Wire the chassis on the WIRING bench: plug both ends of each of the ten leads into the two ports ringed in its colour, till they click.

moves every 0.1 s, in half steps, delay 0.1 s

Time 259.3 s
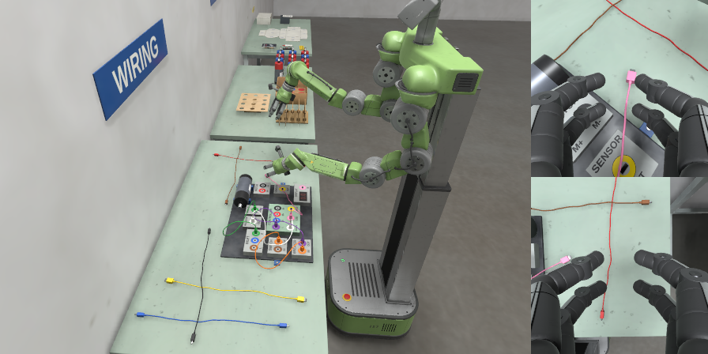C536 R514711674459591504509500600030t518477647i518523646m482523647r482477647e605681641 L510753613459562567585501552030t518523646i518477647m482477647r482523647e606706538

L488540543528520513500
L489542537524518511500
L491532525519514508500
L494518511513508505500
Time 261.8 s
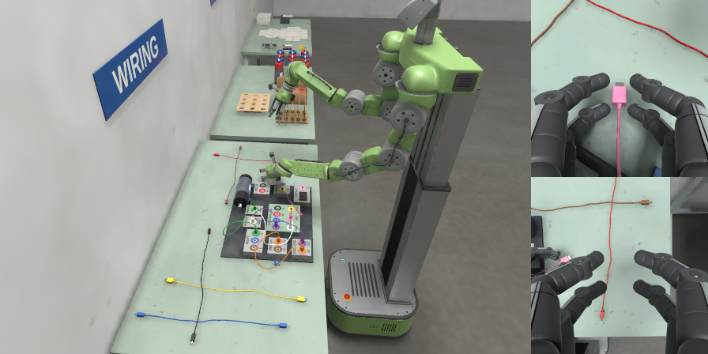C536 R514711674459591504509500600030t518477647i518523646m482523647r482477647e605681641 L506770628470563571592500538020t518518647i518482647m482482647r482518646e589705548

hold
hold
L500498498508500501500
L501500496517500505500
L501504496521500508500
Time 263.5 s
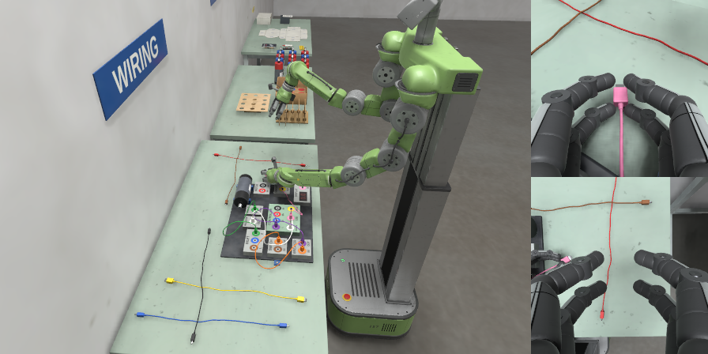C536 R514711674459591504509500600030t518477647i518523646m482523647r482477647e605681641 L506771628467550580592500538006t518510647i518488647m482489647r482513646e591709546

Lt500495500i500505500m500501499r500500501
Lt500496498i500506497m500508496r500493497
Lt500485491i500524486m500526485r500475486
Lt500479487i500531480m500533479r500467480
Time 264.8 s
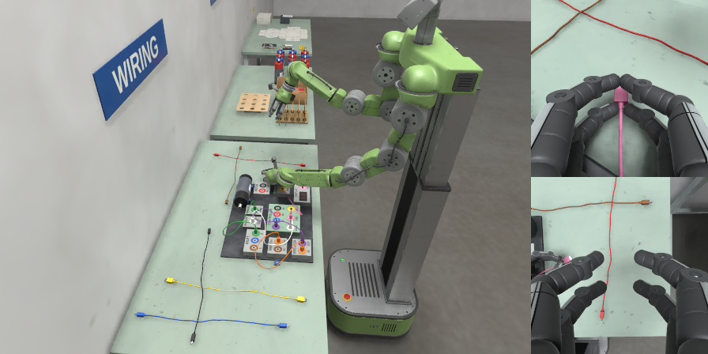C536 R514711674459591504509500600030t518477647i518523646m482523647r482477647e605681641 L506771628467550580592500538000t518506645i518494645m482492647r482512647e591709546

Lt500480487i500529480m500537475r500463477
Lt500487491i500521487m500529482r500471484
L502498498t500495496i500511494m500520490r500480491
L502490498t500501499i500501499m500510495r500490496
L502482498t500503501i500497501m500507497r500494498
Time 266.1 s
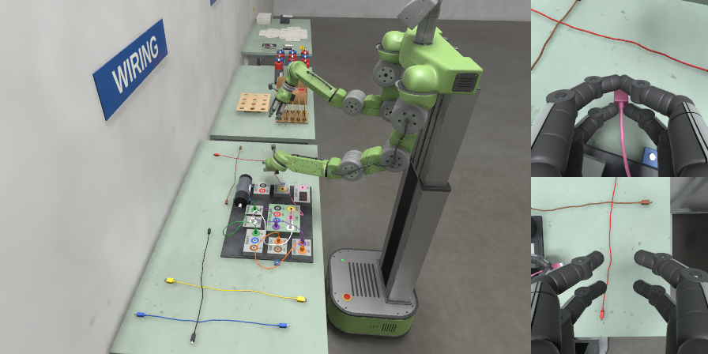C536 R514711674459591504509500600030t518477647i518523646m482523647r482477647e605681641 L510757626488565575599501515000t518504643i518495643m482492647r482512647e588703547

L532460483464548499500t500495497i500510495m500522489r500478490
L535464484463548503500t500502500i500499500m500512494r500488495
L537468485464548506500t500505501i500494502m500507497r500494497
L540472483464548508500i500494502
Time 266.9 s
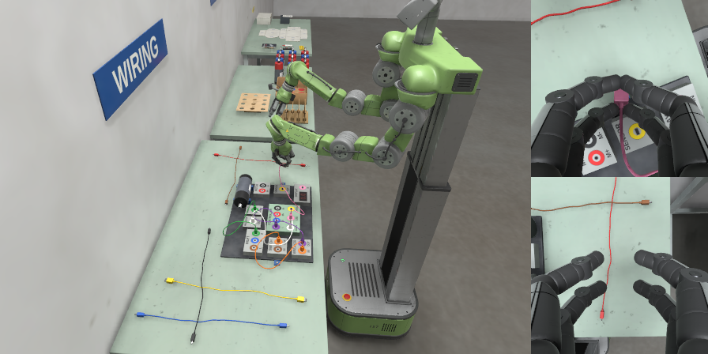C536 R514711674459591504509500600030t518477647i518523646m482523647r482477647e605681641 L526745618516594528585501447000t518505642i518495642m482492647r482513647e580687557

L547486478472548521500t500476483i500534473m500545462r500454465
L547490476473550526500t500483488i500527481m500539471r500460473
L546490474477548526500t500489492i500519488m500532479r500467481
L546492472478548529500t500495497i500510495m500524487r500476489
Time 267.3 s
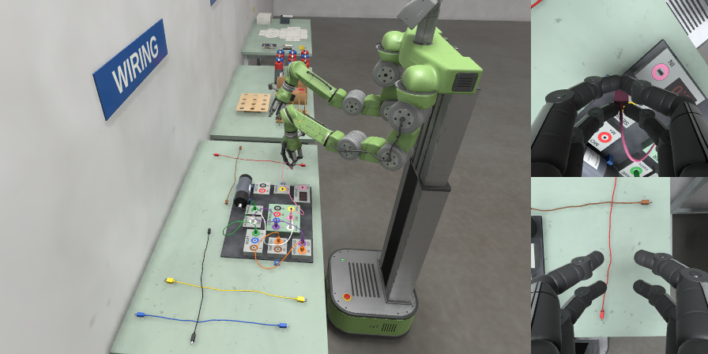C536 R514711675459591504509500600030t518477647i518523646m482523647r482477647e605681641 L535742612505600504562501421000t518505642i518495642m482492647r482513647e588688559

L544496470482548529500t500501500i500501500m500514493r500486494
L542498469484548532500t500506502i500493503m500506497r500493497
L542500469486548532500t500505502i500493503
L540504469490546533500
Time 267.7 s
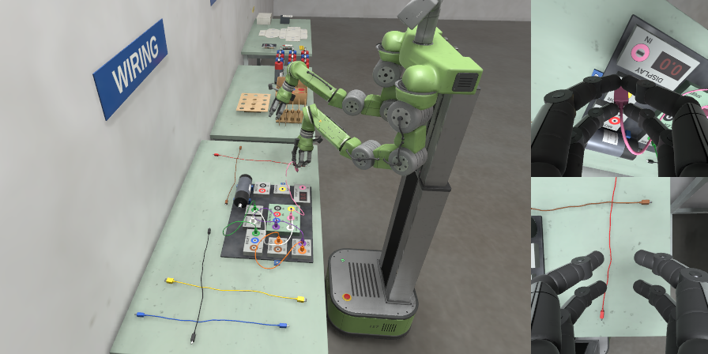C536 R514711674459591503509500600030t518477647i518523646m482523647r482477647e605681641 L543741606481598495530501405001t518510643i518492644m482492647r482512647e602695554

L538508468494546533500t500486493i500519489m500528484r500473486
L534510470496544534500t500470481i500540469m500545464r500455467
L525508476497534526500t500466474i500544458m500552449r500448452
L515506486499520514500t500473481i500536469m500548457r500451460
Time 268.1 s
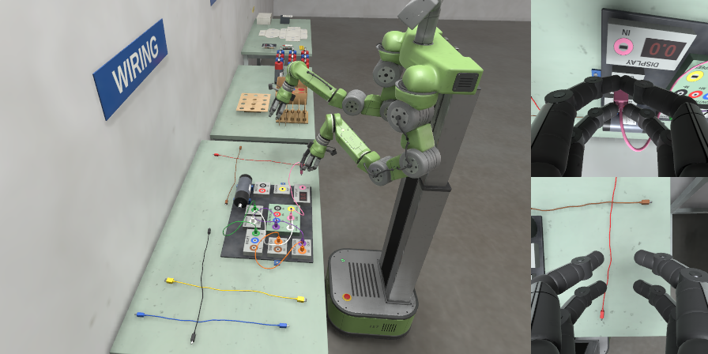C536 R514711674459591503509500600030t518477647i518523646m482523647r482477647e605681641 L550743600457590501497500400000t518505641i518496641m482492647r482512647e617705539

L505504495501510506500t500480486i500530478m500543466r500457469
L502500498t500486491i500523485m500536475r500464477
Lt500492495i500515492m500528483r500472485
Lt500499499i500505498m500520490r500481491
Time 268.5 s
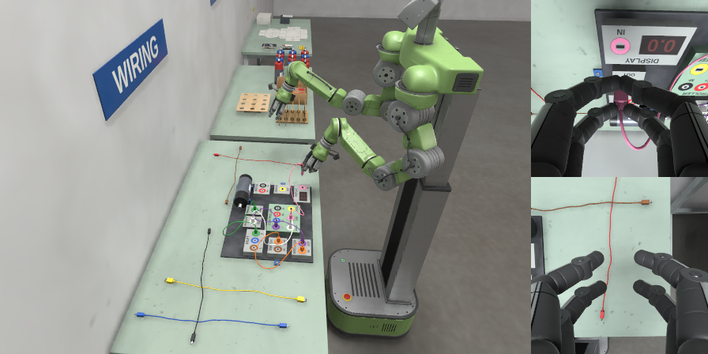C536 R514711674459591504509500600030t518477647i518523646m482523647r482477647e605681641 L550743599453588504491500400000t518505641i518495642m482492647r482512647e621707534

Lt500505502i500495503m500510496r500491497
Lt500506503i500493504m500507497r500494498
L502510498
L508544499502498500500t500491496i500512494m500521489r500479490
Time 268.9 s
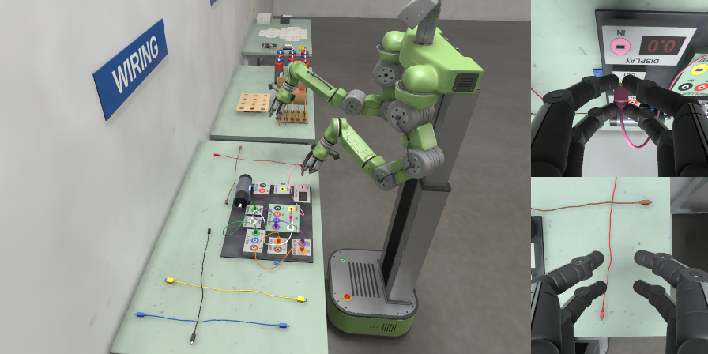C536 R514711674459591504509500600030t518477647i518523646m482523647r482477647e605681641 L550744599453588504491500400004t518511644i518491645m482492647r482513647e621706534

L513570498502498498500t500474485i500535475m500540471r500459473
L511566498502498498500t500464473i500546456m500552449r500447451
L504548499t500471479i500538466m500549455r500450457
L502532498t500478484i500532475m500544464r500455466
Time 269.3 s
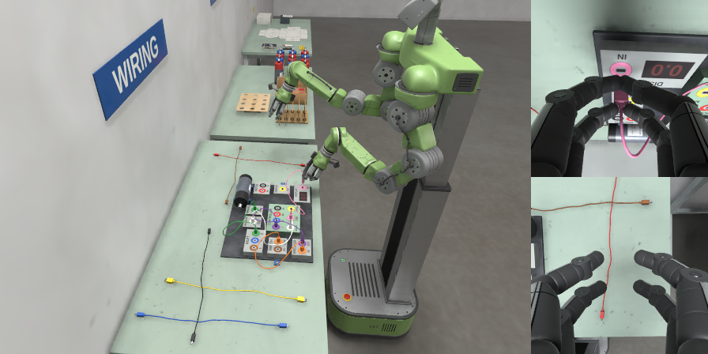C536 R514711674459591504509500600030t518477647i518523646m482523647r482477647e605681641 L552756599454589504492501400000t518504641i518495642m482492647r482512647e622709532

L502522498t500484490i500525483m500538473r500461475
L502518498t500491494i500517490m500531481r500469482
L502516498t500497498i500508496m500522488r500478489
L503514496t500503501i500499501m500512494r500488495
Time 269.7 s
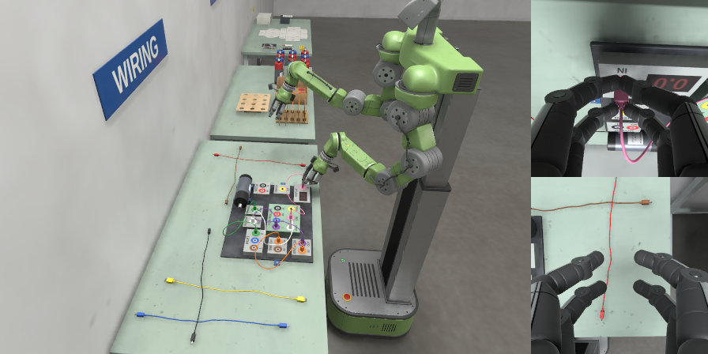C536 R514711674459591504509500600030t518477647i518523646m482523647r482477647e605681641 L552761599454589504492501400000t518506642i518495642m482492647r482513647e623710532

L503514496t500506502i500493503m500507497r500493497
Lt500505502i500494503
Lt500492497i500511495m500521490r500479490
Lt500475485i500534476m500540471r500459473
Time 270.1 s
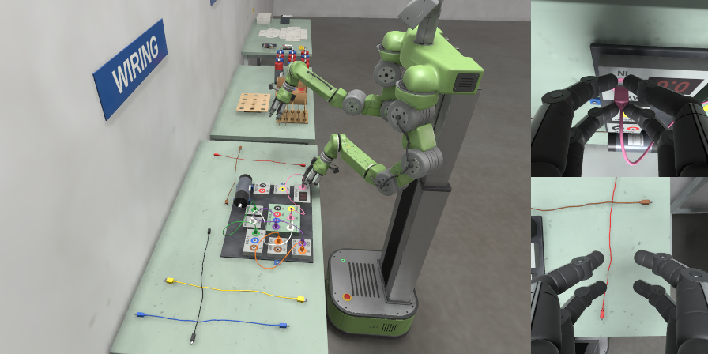C536 R514711674459591504509500600030t518477647i518523646m482523647r482477647e605681641 L552762599453588505492501400005t518511644i518490645m482492647r482513647e623710531

Lt500465474i500545457m500551450r500447452
Lt500472479i500538466m500549456r500450458
Lt500478485i500531476m500544466r500455468
L503510494t500485490i500524484m500537474r500462476
L503516494t500491494i500516490m500530482r500470483
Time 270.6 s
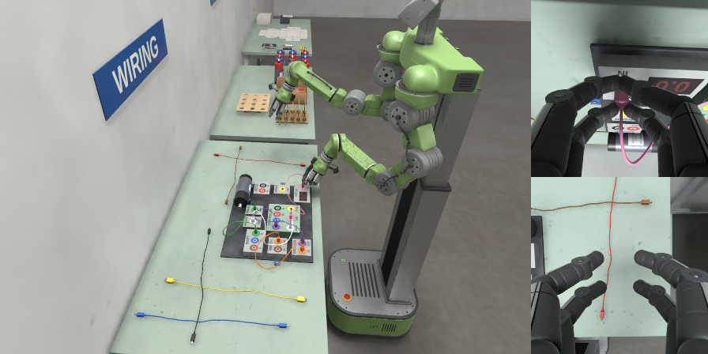C536 R514711674459591504509500600030t518477647i518523646m482523647r482477647e605681641 L552762599453588505492501400000t518504641i518495642m482492647r482513647e623710531

L501522494t500498498i500507496m500521489r500478490
L503526494t500504502i500498502m500511496r500488496
L503524494t500506503i500493504m500506498r500493498
L505524493
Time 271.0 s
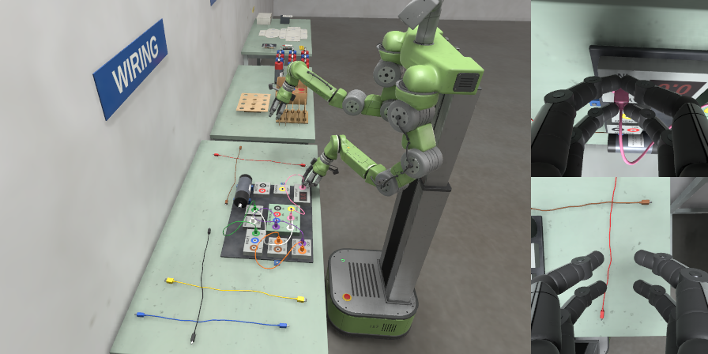C536 R514711674459591504509500600030t518477647i518523646m482523647r482477647e605681641 L552764599452588505492502400000t518508642i518494643m482492647r482513647e623711531

L505522493t500493497i500509496m500519491r500481492
L503514494t500476486i500533477m500538473r500461475
L503506496t500465475i500545458m500551452r500448455
L503504496t500471478i500539464m500550454r500449457
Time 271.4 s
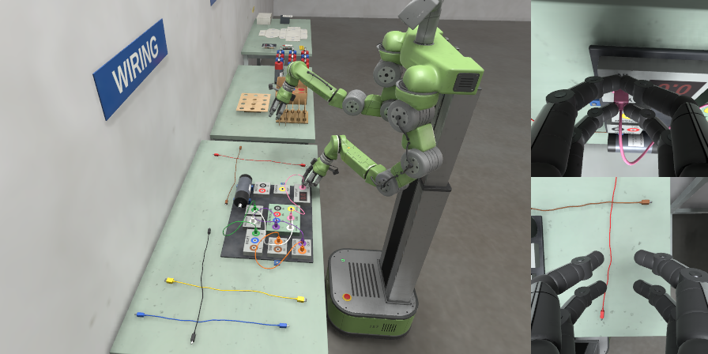C536 R514711674459591504509500600030t518477647i518523646m482523647r482477647e605681641 L552764599452588505492501400000t518505641i518496642m482492647r482513646e623711531

Lt500478484i500533474m500545464r500454466
Lt500484489i500526482m500539473r500461475
Lt500490494i500518489m500531481r500468483
Lt500496498i500509495m500523488r500477489
Lt500503501i500500501m500514494r500487495
Lt500507503i500494504m500507498r500494498
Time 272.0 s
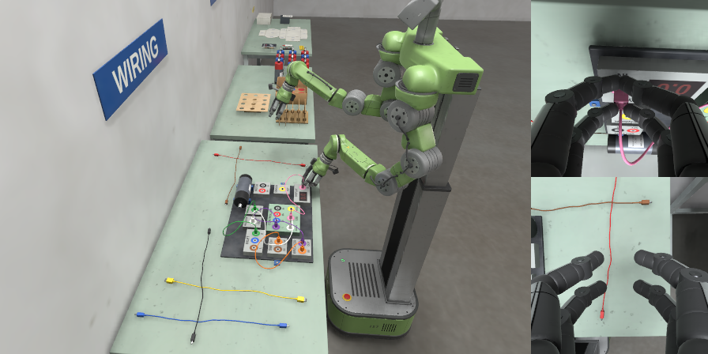C536 R514711674459591504509500600030t518477647i518523646m482523647r482477647e605681641 L552764599453588505492501400000t518505641i518495643m482492647r482512647e623711531

Li500494503m500507497
Lt500495498i500506497m500516492r500484493
Lt500477487i500531479m500537475r500463477
Lt500465475i500544459m500550453r500449456
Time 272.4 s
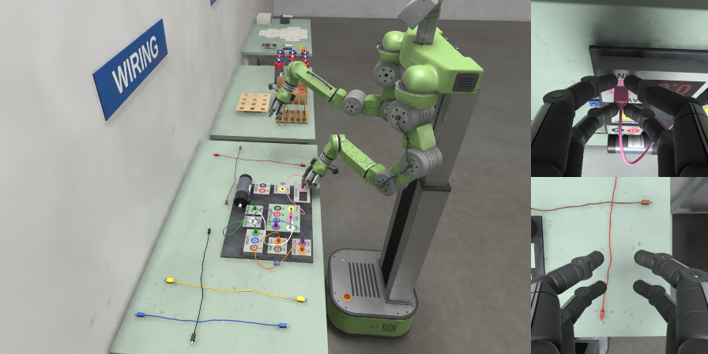C536 R514711674459591504509500600030t518477647i518523646m482523647r482477647e605681641 L552764599453588505492501400003t518510643i518491645m482492647r482513647e623711531

Lt500470478i500540463
Lt500477484i500533473m500546463r500454465
Lt500484489i500527481m500540472r500460474
Lt500490493i500519488m500532480r500468481
Lt500496497i500510494m500524487r500476488
Lt500502500i500501500m500515493r500486494
Lt500506503i500493504m500507498r500493498
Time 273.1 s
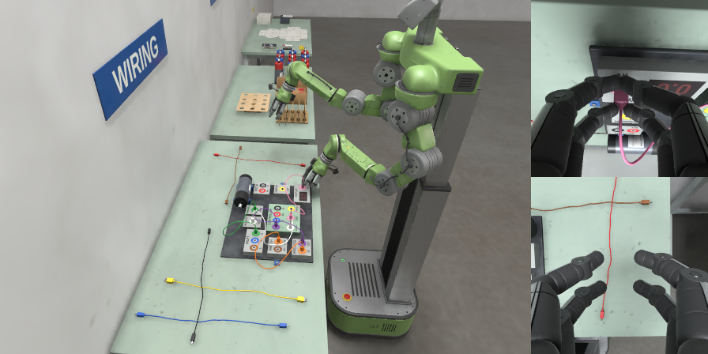C536 R514711674459591504509500600030t518477647i518523646m482523647r482477647e605681641 L552764599453588505492501400000t518506641i518495642m482492647r482513647e623711531

hold
Lt500496499i500506497m500516492r500484493
Lt500478488i500531479m500537475r500463477
Lt500466475i500545459m500550453r500449456
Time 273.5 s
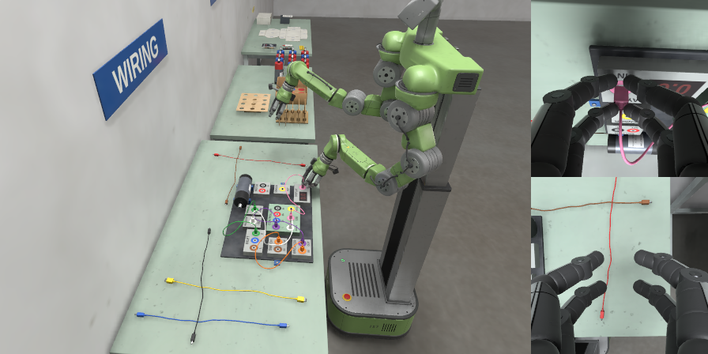C536 R514711674459591504509500600030t518477647i518523646m482523647r482477647e605681641 L552764599453588505492501400003t518510643i518491645m482492647r482513647e623711531

Lt500470478i500539464
Lt500477484i500533473m500545463r500454465
Lt500483489i500527481m500539471r500460473
Lt500489493i500519488m500532479r500467481
Lt500496497i500510495m500524487r500476488
Lt500502500i500501500m500514493r500486494
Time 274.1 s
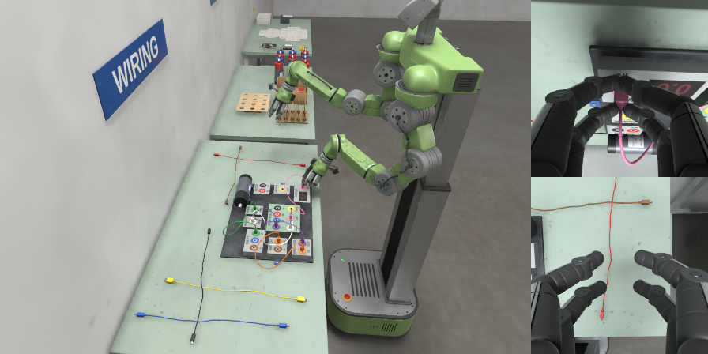C536 R514711674459591504509500600030t518477647i518523646m482523647r482477647e605681641 L552764599453588505492501400000t518505641i518495642m482492647r482513647e623711531

Lt500506502i500493503m500507497r500493497
Lt500505502i500493503
L503502496500500500500t500506502i500493503m500504498r500495498
L502500498t500506502i500493502m500498499r500499499
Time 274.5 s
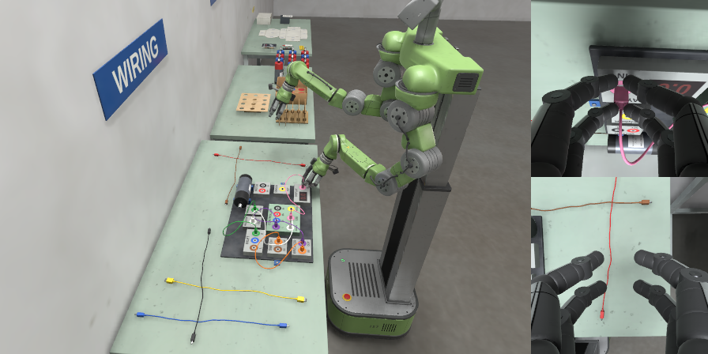C536 R514711674459591504509500600030t518477647i518523646m482523647r482477647e605681641 L552764599453588505492501400006t518511643i518490645m482492647r482513647e623711531

Lt500507502i500492502m500494499r500501500
L502498498t500504502i500495501m500494500r500502500
L502494498
L502490500t500499501i500501500r500502500
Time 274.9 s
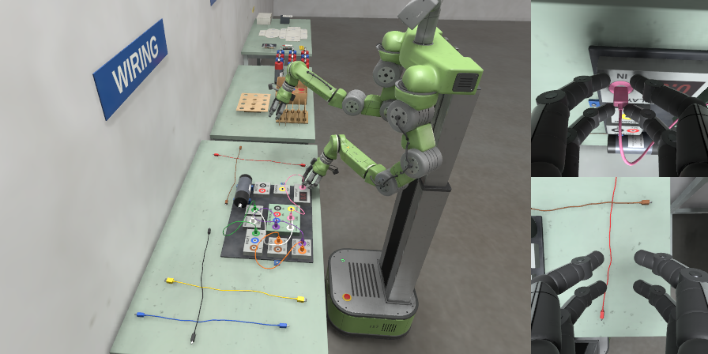C536 R514711674459591504509500600030t518477647i518523646m482523647r482477647e605681641 L552764599453588505492501400020t518518646i518482647m482487646r482513646e623711531

L502482500
L500472498t500498500
L500456498i500501500
L500444498i500501500
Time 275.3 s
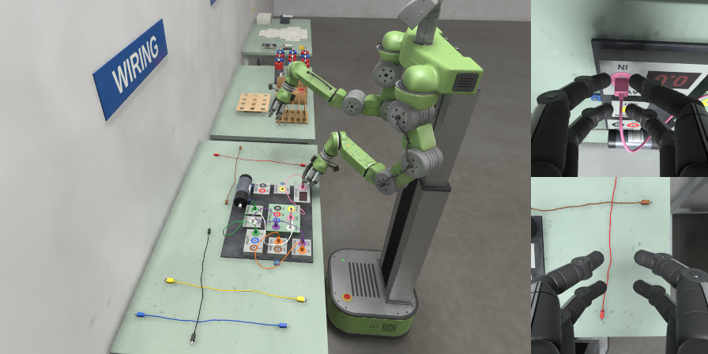C536 R514711674459591504509500600030t518477647i518523646m482523647r482477647e605681641 L552759599453588505492501400017t518517646i518483647m482486647r482515646e623710531

L502448498498500498500t500499500
L502458498497502493500t500503500i500498500m500496500r500503500
L500454498496506487500t500503500
L498446498498508479500t500502500
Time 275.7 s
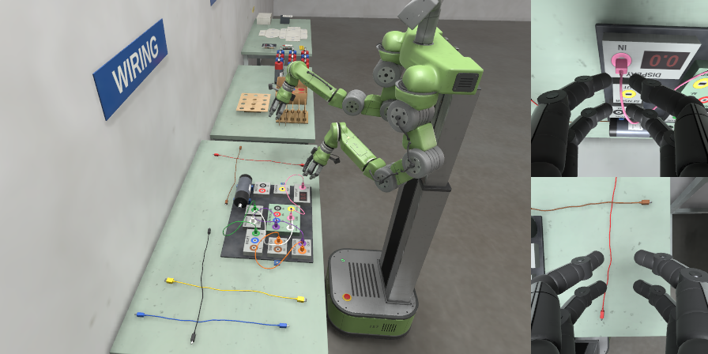C536 R514711674459591504509500600030t518477647i518523646m482523647r482477647e605681641 L552748599456590504491500400018t518517646i518483647m482484647r482516646e622707533

L498442498497510473500
L498442498494512468500
L496450497492514464500
L494460497493514462500
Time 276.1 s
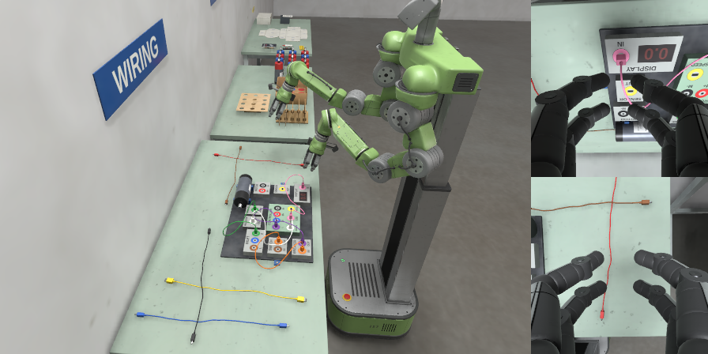C536 R514711674459591504509500600030t518477647i518523646m482523647r482477647e605681641 L552737599476597504483500402021t518519646i518482647m482482647r482518646e616701539

L497474495495512471500
L501486496497508483500
L503494496498504491500
L502498498
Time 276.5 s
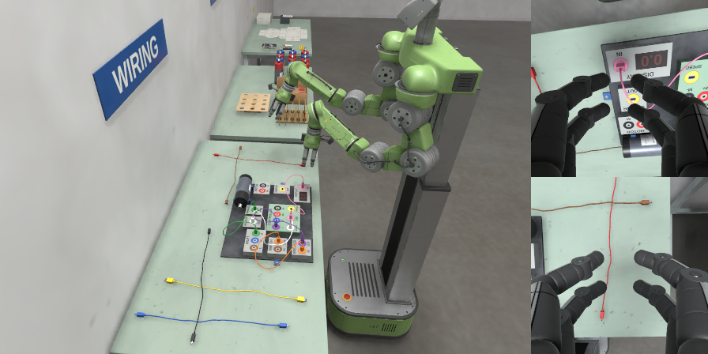C536 R514711674459591504509500600030t518477647i518523646m482523647r482477647e605681641 L552732599494600502475500403021t518518646i518482647m482482647r482518646e608693545

hold
hold
hold
B504502500
B513507500
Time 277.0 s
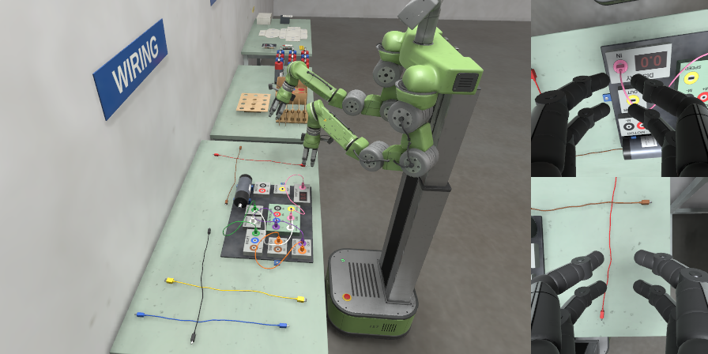C536 R514711674459591504509500600030t518477647i518523646m482523647r482477647e605681641 L552732599495600501475500403021t518518646i518482647m482482647r482518646e608692546

B523513500
B533519500
B541523500
B547527501
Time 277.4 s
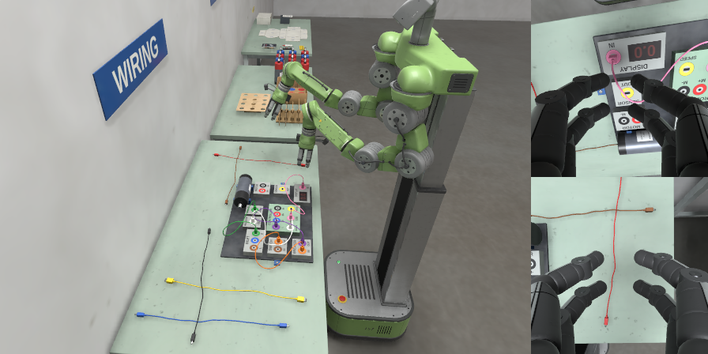C536 R506710671459591503509500600030t518477647i518523646m482523647r482477647e596681637 L544732595494600501475500403021t518518646i518482647m482482647r482518646e599692542

B551529501
B554530500
B554530500
B553530500
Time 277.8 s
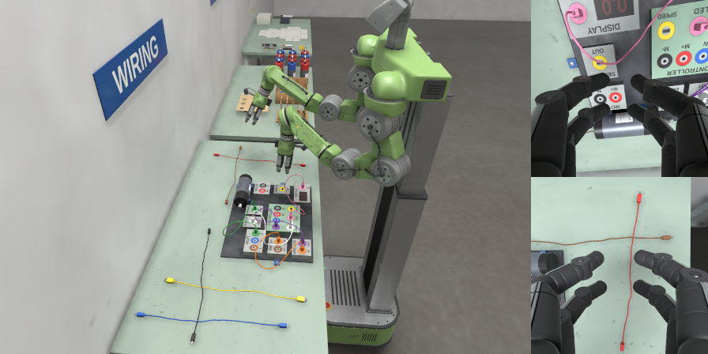C536 R482711660459591504509500600030t518477647i518523646m482523647r482477647e573681627 L520732584495600502475500403021t518518646i518482647m482482647r482518646e576692532

B550528500
B545525500
B537522501
B529517501
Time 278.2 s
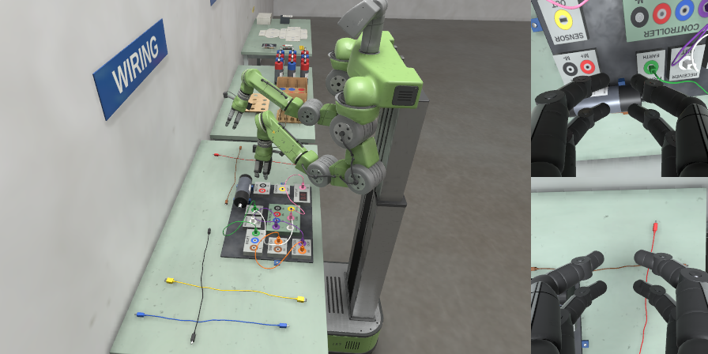C536 R459711649459591504509500600030t518477647i518523646m482523647r482477647e551681617 L497732574495600502475500403021t518518646i518482647m482482647r482518646e554692521

B520511500
B511506500
hold
hold
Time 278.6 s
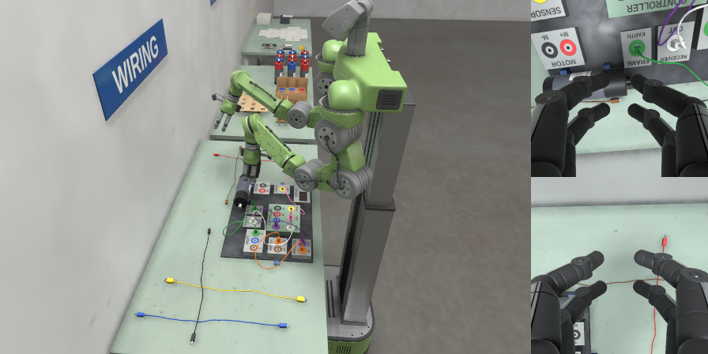C536 R449711644459591504509500600030t518477647i518523646m482523647r482477647e541681612 L487732569495600502475501403021t518518646i518482647m482482647r482518646e544692516

hold
hold
hold
hold
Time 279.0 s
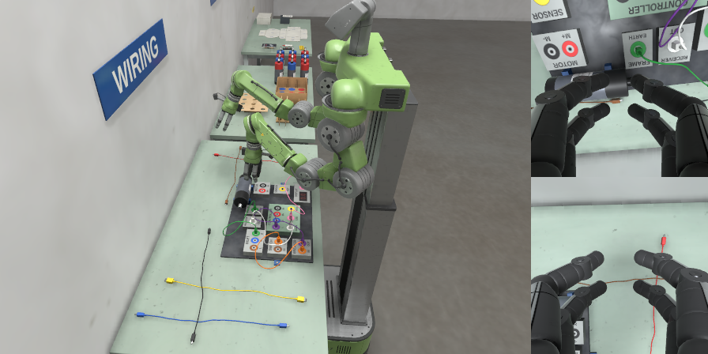C536 R450711645459591503509500600030t518477647i518523646m482523647r482477647e541681612 L488732569495600501475500403021t518518646i518482647m482482647r482518646e544692517

hold
hold
hold
hold
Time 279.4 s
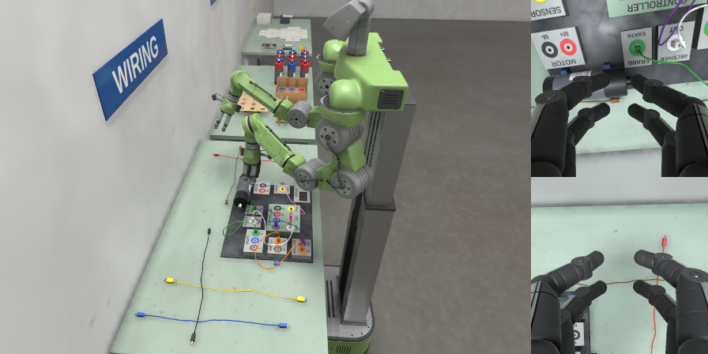C536 R449711645459591503509500600030t518477647i518523646m482523647r482477647e541681612 L487732569495600501475500403021t518518646i518482647m482482647r482518646e544692517

R502504498 L502504498
R500518498e498518500 L500520498e498518502
R500534498e498534500 L500536498e498536500
R500544498e500544500 L501544496e500544500
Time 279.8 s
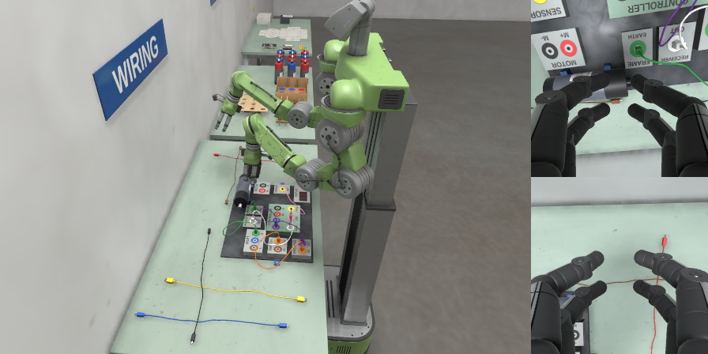C536 R450713645459591503509500600030t518477647i518523646m482523647r482477647e541682612 L488734569495600502475500403021t518518646i518482647m482482647r482518646e544693517

R502542498e500544500 L500540498e500542500
R503532496e498538502 L502532498e498538502
R503514496e498522502 L502516498
hold
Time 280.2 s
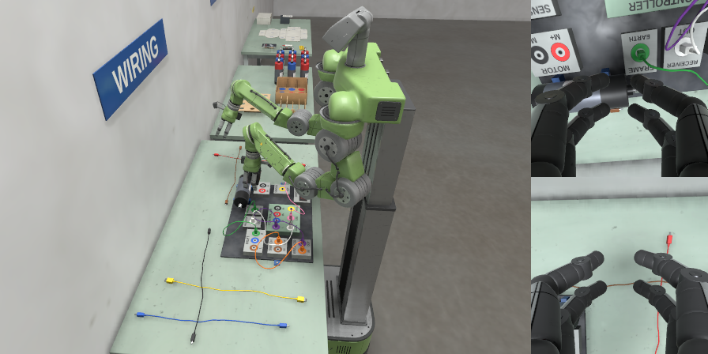C536 R450722645459591503509500600030t518477647i518523646m482523647r482477647e541691612 L487743569495600501475500403021t518518646i518482647m482482647r482518646e544702517

hold
hold
L502500498
L500500498t500502500i500498499m500498500r500502500
L479496484500506500500t500504500i500495499m500495500r500505500
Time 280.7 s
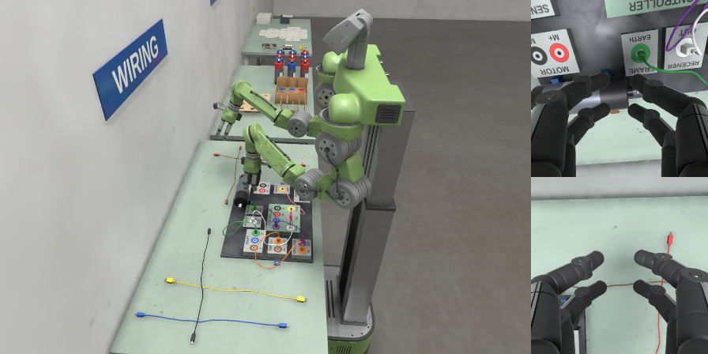C536 R450722645459591503509500600030t518477647i518523646m482523647r482477647e541692612 L487743569495600501475500403021t518518646i518482647m482482647r482518646e544703517

L450488464500514500500t500504500
L428486440500522500500i500497500
L415490419500526500500
L416494403500528502500
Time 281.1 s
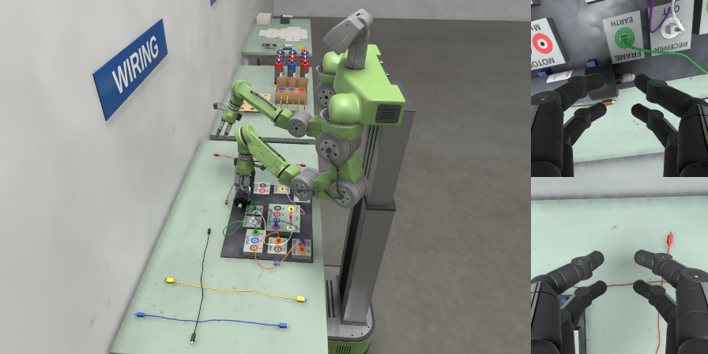C536 R450722645459591503509500600030t518477647i518523646m482523647r482477647e541692612 L480742564495600502468500405029t518522646i518478646m482478647r482522646e539703517

R502498498 L424498394500530502500
L431504388500530502500
L437506387500528502500
L442508384494528497500
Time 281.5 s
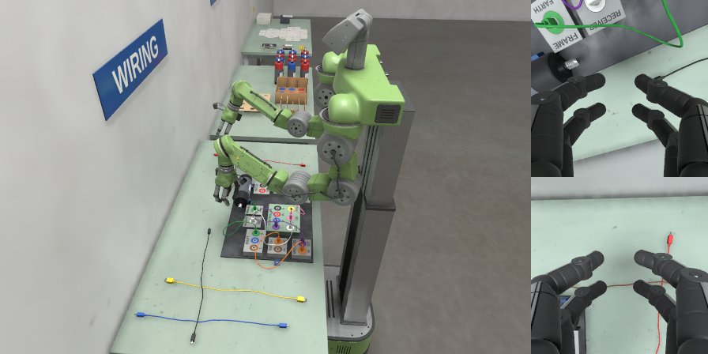C536 R449722645459591503509500600030t518477647i518523646m482523647r482477647e541692612 L461742541496600503447501415029t518523646i518477646m482477647r482523647e531704512

L446510382488528490500
L451512381483528483500
L455512380477528480500
L459514379471528478500
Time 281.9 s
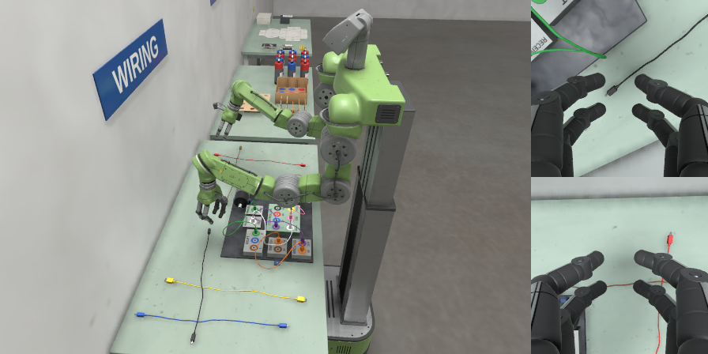C536 R450722645459591503509500600030t518477647i518523646m482523647r482477647e541692612 L449744516504600497430501428029t518523646i518477646m482477647r482523647e520702507

L463514379467528478500
L467516380466530477500
L473518379463530479500
L479518384463528481500
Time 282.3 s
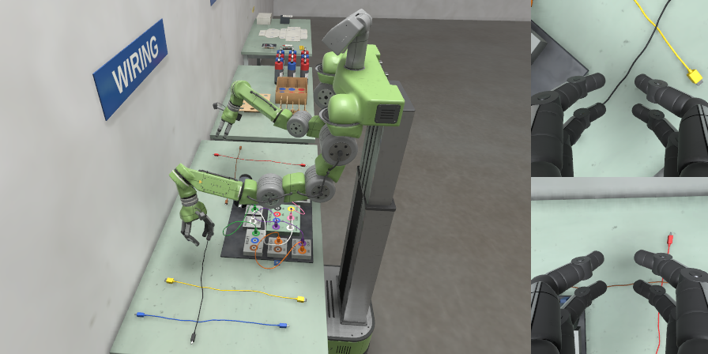C536 R449722645459591504509500600030t518477647i518523646m482523647r482477647e541692612 L441747493517596478419501442029t518523646i518477646m482477647r482523647e505700503

L483518391462526483500
L489518396462526487500
L494520399459526488500
L500522400459526488500
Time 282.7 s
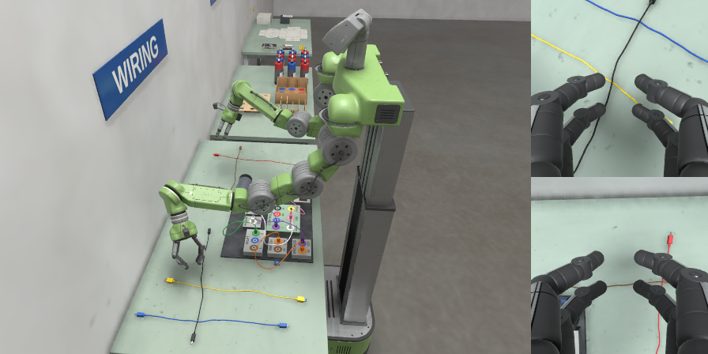C536 R449722645459591504509500600030t518477647i518523646m482523647r482477647e541692612 L436752465524582447408502461029t518523646i518477646m482477647r482523647e499704499

L504524399459526490500
L511528398457526492500
L517528397456526494500
L529530396456528496500
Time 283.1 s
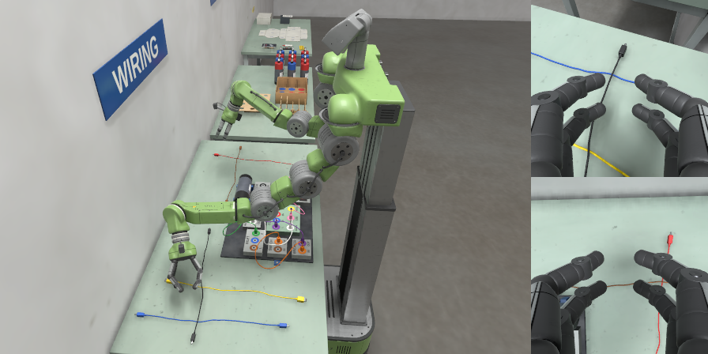C536 R450722645459591503509500600030t518477647i518523646m482523647r482477647e541692612 L437756442519561423403501477029t518523646i518477646m482477647r482523647e502710496

L537532397456528496500
L537528421464524497500
L525516452478516500500
L514506480487508502500
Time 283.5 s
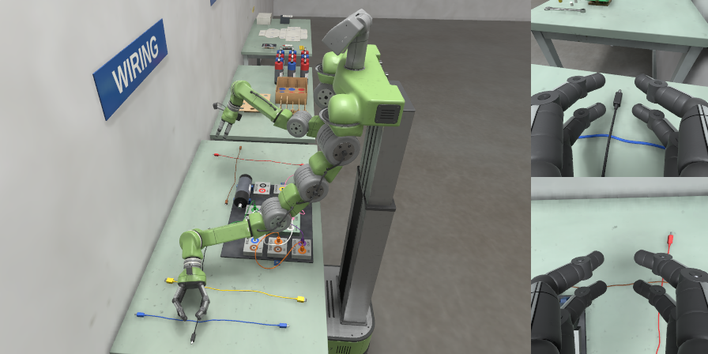C536 R450722645459591503509500600030t518477647i518523646m482523647r482477647e541692612 L443762421506536407400501494029t518523646i518477646m482477647r482523647e513719492

L505502495
Le498484500
Le496482499
L504498501
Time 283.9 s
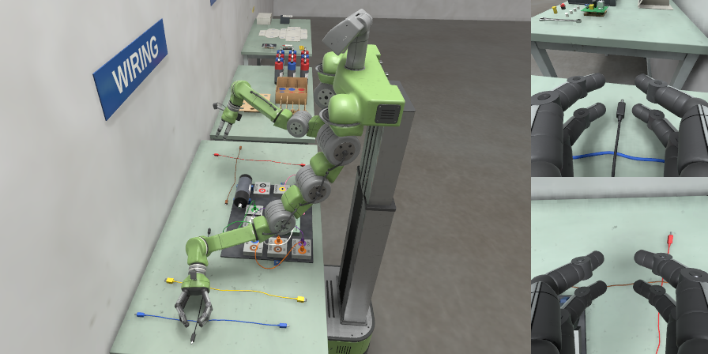C536 R449722645459591504509500600030t518477647i518523646m482523647r482477647e541692612 L444763418502531405400500498029t518523646i518477646m482477647r482523647e515720492

Le498484500
hold
Le496484499
hold
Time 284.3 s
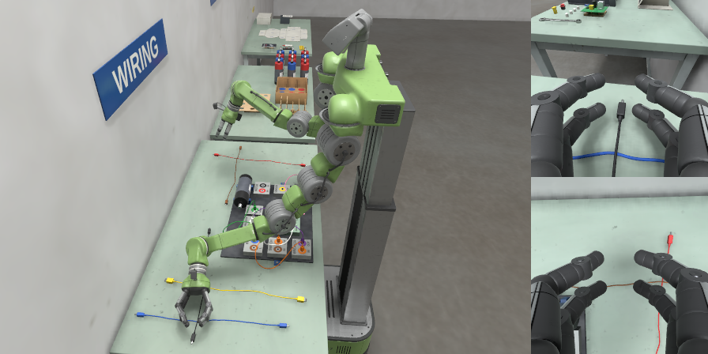C536 R450722645459591504509500600030t518477647i518523646m482523647r482477647e541692612 L444763418502531405400500498029t518523646i518477646m482477647r482523647e515720492

hold
L501516494500514500500t500496500i500504500m500505500r500496500
L500532488500524500500r500495500
L502534490500518500500t500496500i500504500m500505500r500495500
L501528496i500501500m500501500r500499500
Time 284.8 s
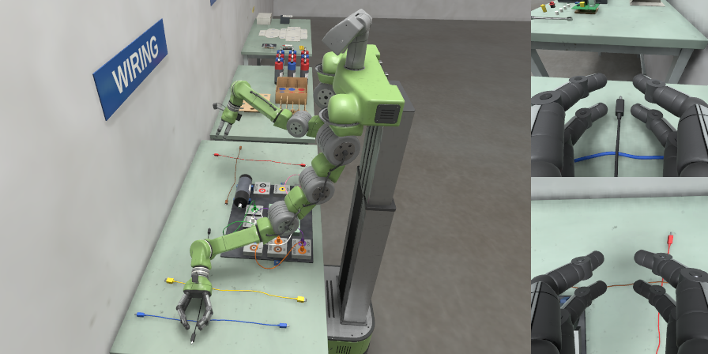C536 R449722645459591503509500600030t518477647i518523646m482523647r482477647e541692612 L444766417496531405400500504026t518521646i518479646m482479647r482521647e519722492

L500522498t500491497i500514495m500514495r500486495
L502516500t500499500i500501500m500502500r500498500
L502508500t500494498i500509497m500510497r500490497
Lt500485494i500520491m500521490r500480490
